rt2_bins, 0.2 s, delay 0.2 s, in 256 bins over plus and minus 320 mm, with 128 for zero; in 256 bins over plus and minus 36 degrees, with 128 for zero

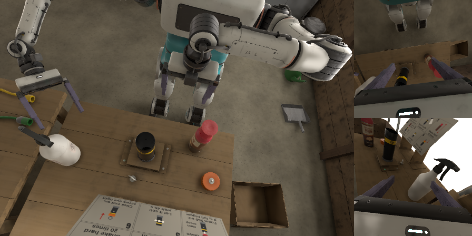R 498 -434 172, 64 63 -44, 77 -57 29, 128. L 370 -18 301, 0 0 -100, 0 100 0, 128. Base. Camera 712 -51 845, -42 4 -91, -18 97 13

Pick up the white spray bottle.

0 131 125 126 142 138 106 0 128 128 128 128 128 128 0 128 128 128
